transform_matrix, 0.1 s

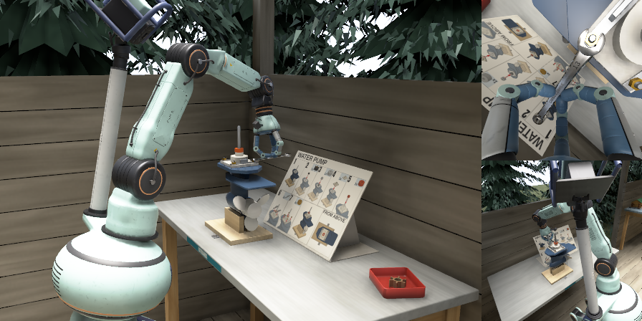R 461 75 982, 3 -28 -96, -14 95 -28, 7, tips 0 -19 134, 6 4 132, -6 4 133. Base. Camera -430 -1376 1313, 46 87 -20, 88 -47 0
matrix: -0.990 -0.141 0.028 0.461 -0.143 0.951 -0.276 0.075 0.012 -0.277 -0.961 0.982; gripper: 0.007; thumb: 0.000 -0.019 0.134; index: 0.006 0.004 0.132; middle: -0.006 0.004 0.133
base: 0.000 0.000 0.000

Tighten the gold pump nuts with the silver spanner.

matrix: -1.000 -0.024 -0.006 0.462 -0.022 0.961 -0.277 0.065 0.012 -0.277 -0.961 0.982; gripper: 0.000; thumb: 0.000 -0.015 0.131; index: 0.002 0.001 0.129; middle: -0.001 0.001 0.129
